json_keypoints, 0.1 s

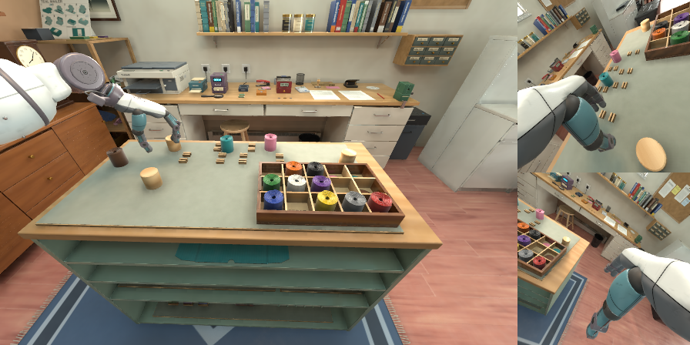R 511 -557 336, 0 0 -100, 100 0 0, 119, tips 21 -14 152, 30 130 154, 6 130 155. L 810 371 121, 2 -2 -100, -74 68 -3, 68, tips 21 -13 153, 30 -102 155, 5 -102 155. Base. Head 4 38. Camera 261 6 433, 79 6 -61, 7 -100 0
{"right": {"points": [511.0, -556.8, 455.8, 441.6, -556.7, 335.7, 580.6, -556.7, 335.8], "thumb": [21.3, -13.6, 151.9], "index": [29.9, 129.6, 153.6], "middle": [5.8, 130.3, 154.5]}, "left": {"points": [807.6, 373.2, 240.7, 777.5, 400.6, 119.5, 842.6, 340.6, 122.1], "thumb": [21.4, -13.4, 153.2], "index": [30.0, -102.1, 154.9], "middle": [5.5, -102.5, 154.6]}, "base": [0.0, 0.0, 0.000], "head": [0.070, 0.657]}

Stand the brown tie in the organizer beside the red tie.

{"right": {"points": [511.3, -556.7, 456.0, 441.8, -556.7, 336.0, 580.8, -556.7, 336.0], "thumb": [21.3, -13.5, 151.9], "index": [30.0, 129.5, 153.6]}, "left": {"points": [812.7, 432.2, 240.8, 782.2, 460.2, 119.7, 847.6, 400.1, 121.9], "thumb": [21.5, -13.5, 153.3], "index": [29.9, -102.3, 154.9], "middle": [5.5, -102.7, 154.6]}, "base": [0.0, 0.1, 0.000], "head": [0.067, 0.657]}
